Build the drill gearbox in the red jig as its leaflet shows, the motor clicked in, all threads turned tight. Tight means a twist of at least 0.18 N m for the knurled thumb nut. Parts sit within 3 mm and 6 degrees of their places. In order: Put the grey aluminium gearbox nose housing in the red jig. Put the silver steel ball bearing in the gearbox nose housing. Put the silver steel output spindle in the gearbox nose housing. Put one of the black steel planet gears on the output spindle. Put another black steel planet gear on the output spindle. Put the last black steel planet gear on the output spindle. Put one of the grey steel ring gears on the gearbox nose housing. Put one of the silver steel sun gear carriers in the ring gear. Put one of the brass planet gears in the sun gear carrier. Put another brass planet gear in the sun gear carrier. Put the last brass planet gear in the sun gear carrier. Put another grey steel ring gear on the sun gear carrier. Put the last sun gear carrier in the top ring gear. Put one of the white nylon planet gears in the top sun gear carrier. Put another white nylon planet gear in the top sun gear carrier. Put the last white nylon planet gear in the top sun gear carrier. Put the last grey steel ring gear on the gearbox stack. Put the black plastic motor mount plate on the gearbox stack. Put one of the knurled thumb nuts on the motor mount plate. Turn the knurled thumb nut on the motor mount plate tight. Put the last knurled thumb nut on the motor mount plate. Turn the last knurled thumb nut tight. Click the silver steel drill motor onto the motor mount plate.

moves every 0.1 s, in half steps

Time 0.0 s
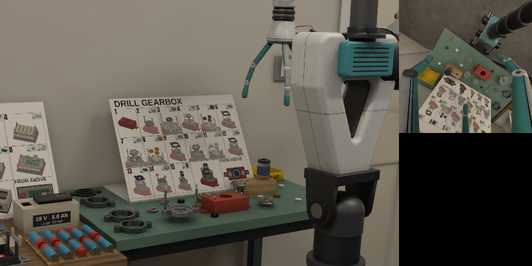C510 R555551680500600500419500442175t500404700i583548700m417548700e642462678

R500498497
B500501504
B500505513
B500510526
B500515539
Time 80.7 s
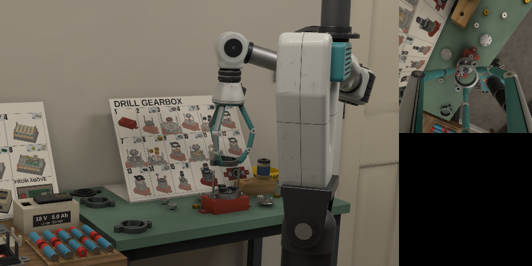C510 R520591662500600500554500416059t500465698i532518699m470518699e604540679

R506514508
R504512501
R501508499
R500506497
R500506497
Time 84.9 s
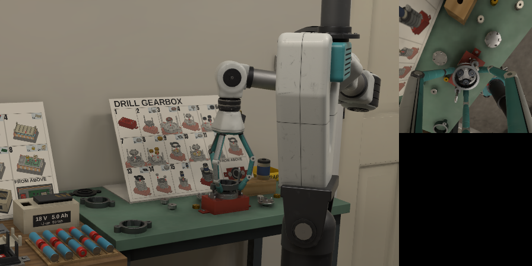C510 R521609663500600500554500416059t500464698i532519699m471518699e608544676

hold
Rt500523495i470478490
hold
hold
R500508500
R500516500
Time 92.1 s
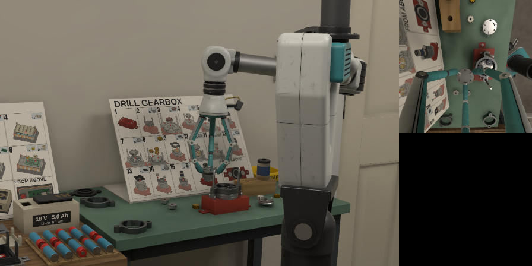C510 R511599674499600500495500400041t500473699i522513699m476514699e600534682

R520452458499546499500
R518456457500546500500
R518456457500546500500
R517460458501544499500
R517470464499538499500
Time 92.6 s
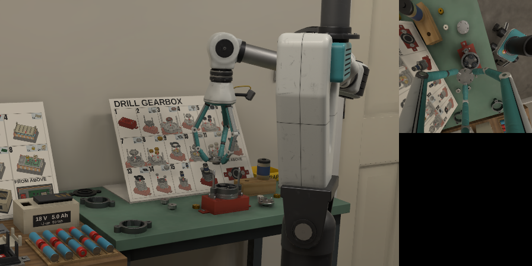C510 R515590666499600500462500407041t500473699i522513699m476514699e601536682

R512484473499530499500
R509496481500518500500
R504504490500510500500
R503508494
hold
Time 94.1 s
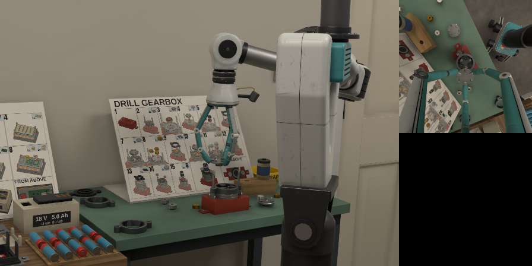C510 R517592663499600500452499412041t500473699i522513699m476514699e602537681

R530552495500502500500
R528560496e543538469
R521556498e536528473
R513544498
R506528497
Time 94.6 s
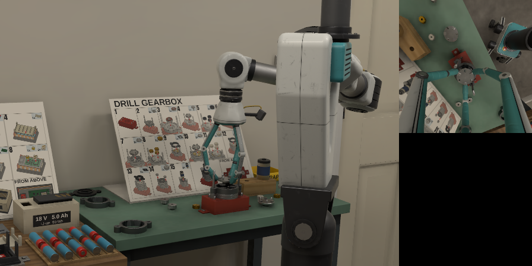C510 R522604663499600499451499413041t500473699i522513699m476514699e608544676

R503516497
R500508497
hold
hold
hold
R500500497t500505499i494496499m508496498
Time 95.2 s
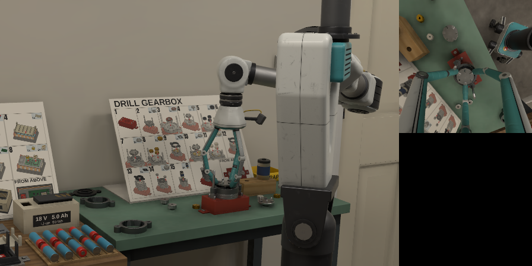C510 R522606663499600500451499413041t500473699i522513699m476514699e609545675

R500502497t500502500i498499500m503499500
Rt500499500i501500500m499500500
Rt500498500i501501500m498500500
Rt500498500m498501500
Rt500497500i502502500m498501500
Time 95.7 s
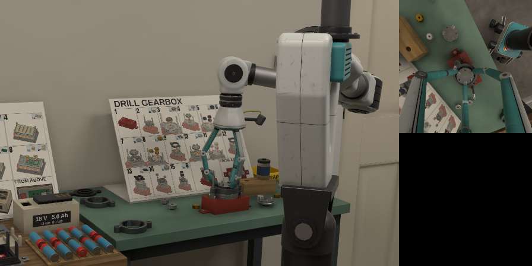C510 R521606663499600500451499413045t500470699i524513699m474515699e609545675

R503496497i503502500m498502500
R503490497i504502500
R503466497i504502500m499501500
R508438500503498500500t500499500
R530414509503490500500
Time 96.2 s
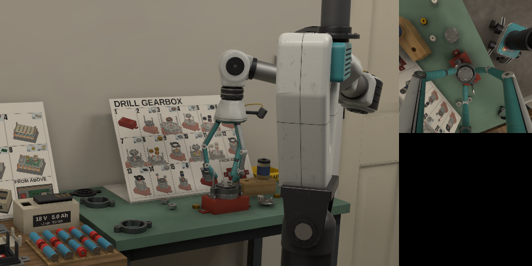C510 R522600663499600500452500412052t500468699i529516699m472516699e609545675

R560408517500480500500e544510470
R592434528500468500500e576530442
R615470535500460500500t500499501m499501500e594542416
R626506540501458499500
R629528540501456499500
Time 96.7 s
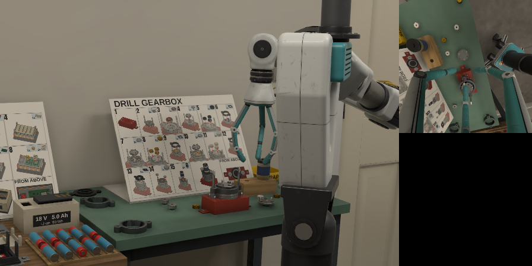C510 R543591671498600500475499403054t500467700i529517699m471517699e624552663

R628538542503456497500
R628542542503456497500
R626542540503456497500
R626544540501456499500
R625544542501456499500e554500400
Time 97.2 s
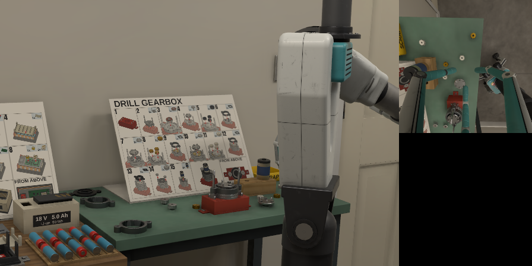C510 R571601680499600500507500400054t500467700i529517699m471517699e642557637

R623544540501456499500e543496412
R616542539501458499500
R605542534501462499500
R577540525503470497500
R547536517501480499500e503512473
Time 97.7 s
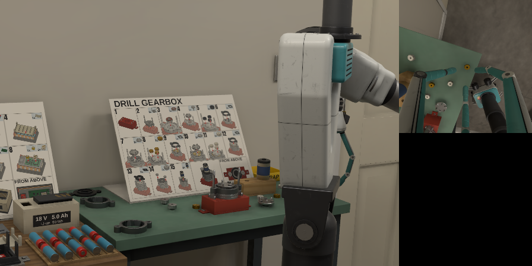C510 R593611688499600500534500406054t500467700i529517699m471517699e650555621

R521528506e494522486
R506520503
hold
R497502500501500499500
hold
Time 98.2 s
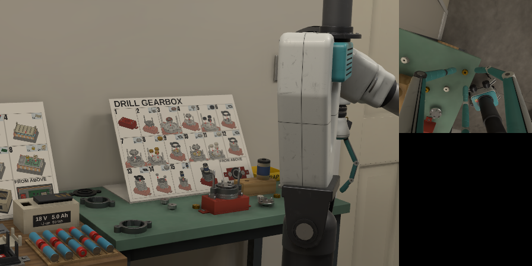C510 R595614688500600500537500407054t500467700i529517699m471517699e649558618

hold
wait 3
R496498499
R494498500
hold
R496498499
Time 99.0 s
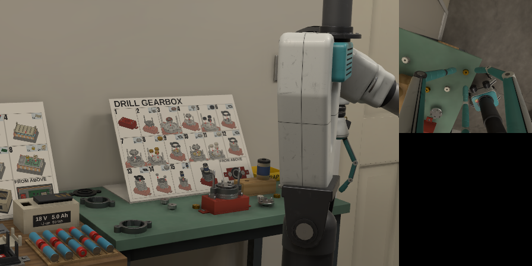C510 R595614689500600500537500407054t500467700i529517699m471517699e649558619

hold
hold
R499508499t500506500i495497500m504497500
R499518499t500512500i490495500m509495500
R499526499t500513500i490494500m510494500
R499526499t500506500i496498500m509495500
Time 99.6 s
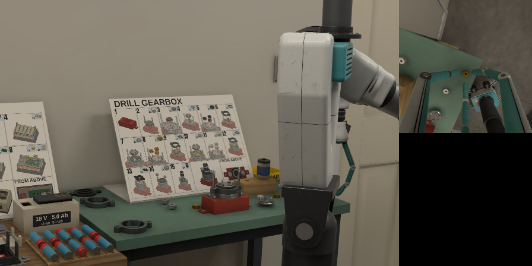C510 R595618689500600500537500407032t500479700i519511699m480511699e649559618

R497522500t500503500i496498500m504498500
R497518500t500504499i497498499m502499499
R497514500t500506498i494496498m503498498
R497510497t500501500i499500500m501500500
R497508497t500498501i500500501m500500501
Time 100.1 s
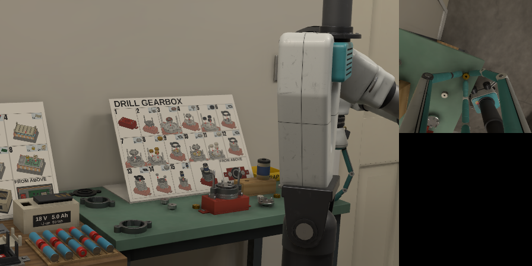C510 R595621689500600500537500407022t500483699i515509699m484509698e648560618

Rt500497501
R499502499
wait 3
Ri501500500
Rt500505500i496498500m504498500
hold
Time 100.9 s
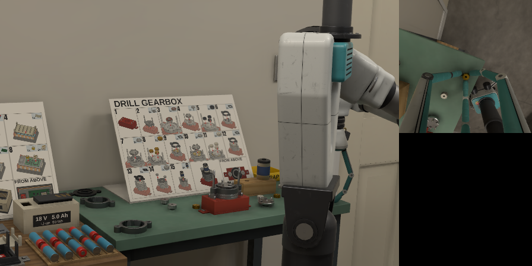C510 R595622689500600500537500407020t500484700i514508699m486509699e648561617

Rt500505500i496498500m504498500
Rt500503499i497498499m503498499
Rt500504498i495497498m505497498
Ri495497498
hold
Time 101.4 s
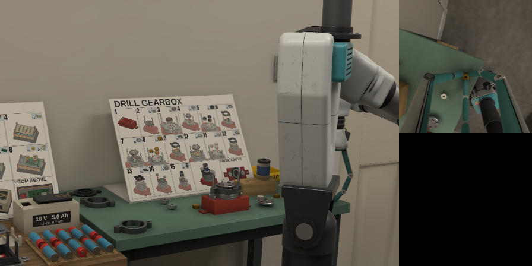C510 R595622689500600500537500407014t500488698i512507699m488507699e648561617

Rt500503500
R493482496
R484458494500496500500
R464436486500490500500
R435426473500480500500
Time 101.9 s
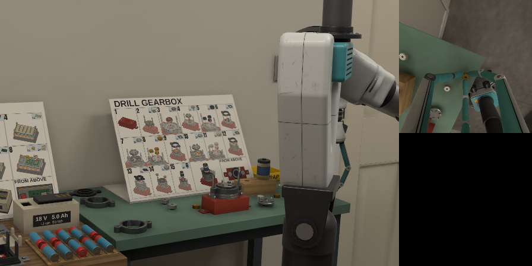C510 R592615688500600500540500408014t500488699i512507699m488507699e649559619

R409428462500474500500
R391434456500468500500
R383444452499466499500
R379450451499464499500
R378456450500462500500
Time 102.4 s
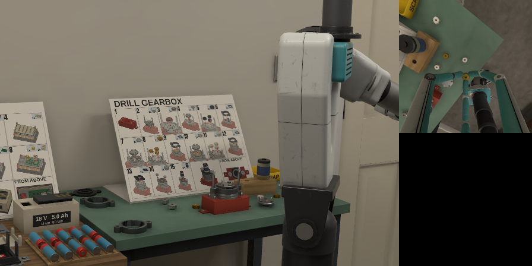C510 R568603678500600500561500420014t500488699i512507699m488507699e644556634

R378456450500462500500
R378458450499464501500
R378456450499464501500
R378458450499464501500
R378458450499462501500
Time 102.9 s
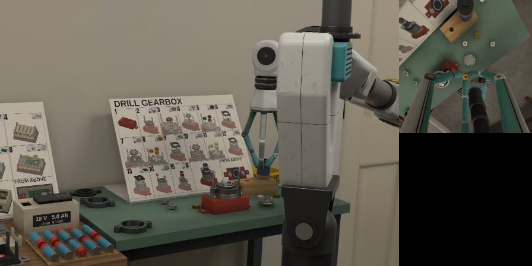C510 R542594668500600501580500440014t500488699i512507699m488507699e628550659

R381464449499464501500
R386472452500466500500
R406486460500472500500
R435502470499480501500
R462514482
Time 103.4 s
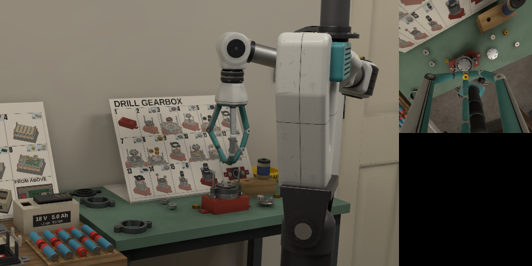C510 R522591660501600500591500459014t500488699i512507699m488507699e606535679

R484516491
R496512496499498501500
hold
hold
R501498496
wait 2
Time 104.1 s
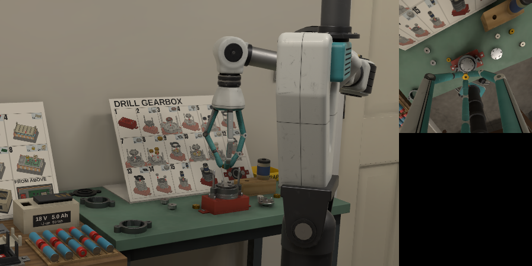C510 R520593659500600500592500460014t500488699i512507699m488507699e605534680

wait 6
R504496496
hold
hold
hold
Ri495499499
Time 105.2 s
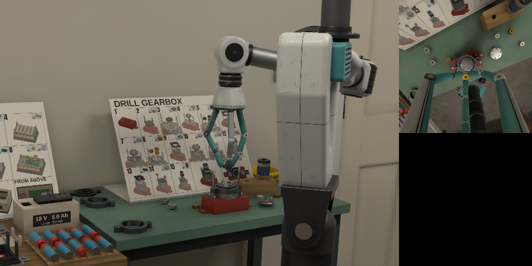C510 R521593659500600500592500460014t500488699i512507699m488507699e605535680

hold
hold
R498510511
R494520527
R492532539
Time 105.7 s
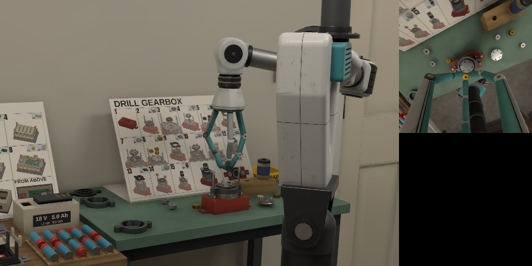C510 R520595661500600500592500460014t500488699i511508699m488507699e606535679

R492534541t500503499i496497499
R494532530e510516493
R496526519e510518493
R499518507e507518493
R499512501
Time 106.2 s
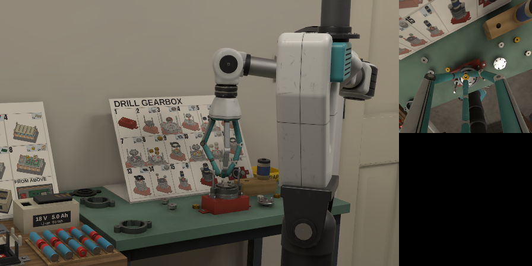C510 R519601667500600499592500460014t500488699i512507699m488507699e606537679

R500510497501500501500
R500508497
R501508496
R501506496
hold
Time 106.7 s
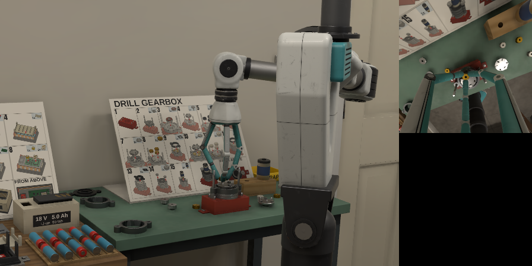C510 R519604667500600500592500460014t500488699i512507699m488507699e607538678

hold
hold
Rt500502499i496498498m503499499
Rt500501500i499499500m501500500
Rt500499500i501500500m499500500
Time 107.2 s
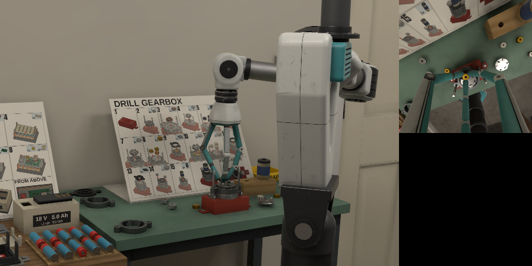C510 R519604667500600500592500460015t500487699i512507699m488508699e607538678

Rt500499500i501501500m499500500
Rt500498500i502501500m498501500
Rt500497500i502502500m498501500
Rt500496500i503502500m497502500
Rt500496500m498501500
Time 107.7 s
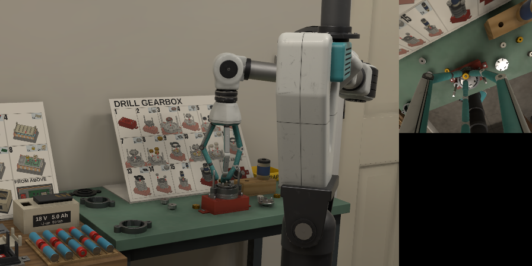C510 R519604667500600500592500460022t500483699i515509699m485509699e607538678

hold
Ri501500500
hold
R503496497
R503490497
R504468498
R509444502500498500500
R531430520500494500500
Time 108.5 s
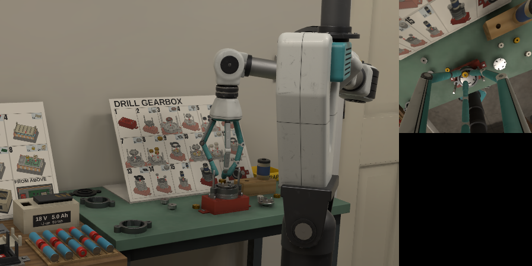C510 R519600668500600500592500460025t500481699i516510699m484509699e607538678

R560432539500488500500
R586458558501482499500
R599490567501478499500e578554433
R603518571501478499500e579548426
R605536572501478499500e576538423
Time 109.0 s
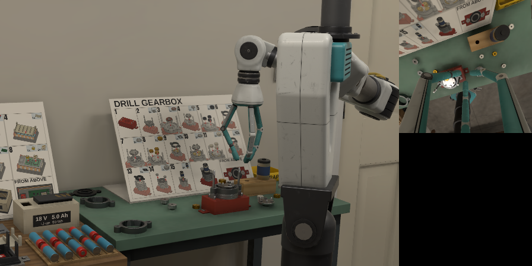C510 R536593680499600500596501472025t500481699i516510699m484509699e620548667

R605546570501478499500
R599552567501480499500
R589562560501482499500
R577568552501484499500
R552566535501488499500
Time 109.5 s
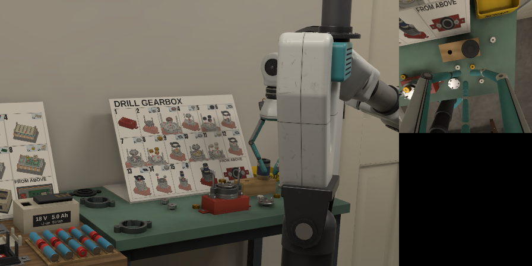C510 R556605694499600499599500486025t500481699i516510699m484509699e633554653

R529556519
R509538505
R501522501
R499510499
hold
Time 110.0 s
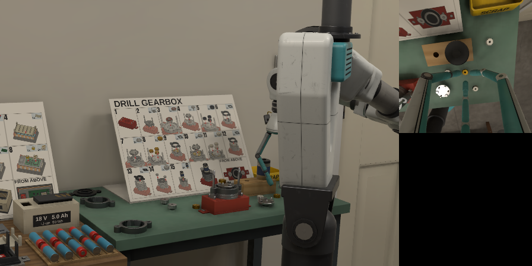C510 R560614697500600500599500489025t500481699i516510699m484509699e635555649

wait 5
R497496497
hold
hold
R499498499
hold
hold
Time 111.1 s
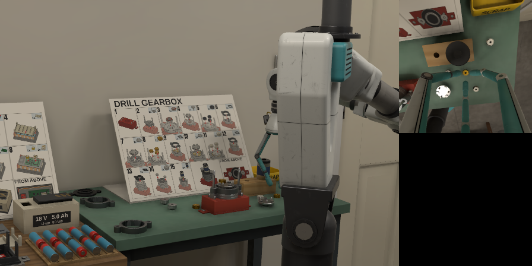C510 R560614697500600500599500489025t500481699i516510699m484509699e634555650

R500516497
R498532496
R498540496
R500534497
R500524497501498501500
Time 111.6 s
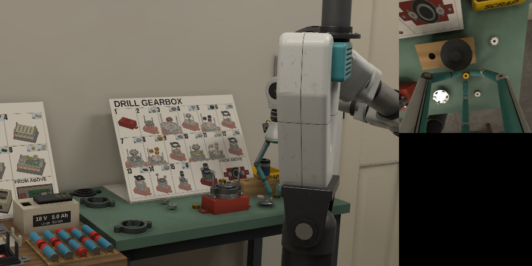C510 R560621697500600500599500489025t500481699i516510699m484509699e634557649

R500514497
hold
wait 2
Rt500502500i498498500m502499500
Rt500504500i496497500m503498500
Rt500504500m503498500
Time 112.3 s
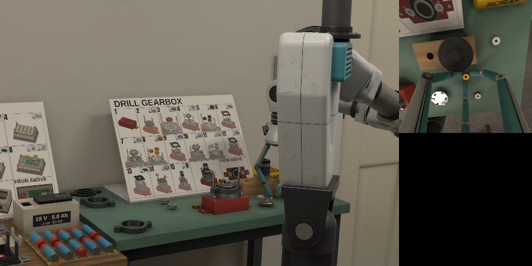C510 R559622697499600500599501490021t500483699i515508699m486508699e635557648

Rt500504500i497498500m503498500
Rt500504499i495497499m505497499
Ri495497498
Rt500504499i494497498m505497498
hold
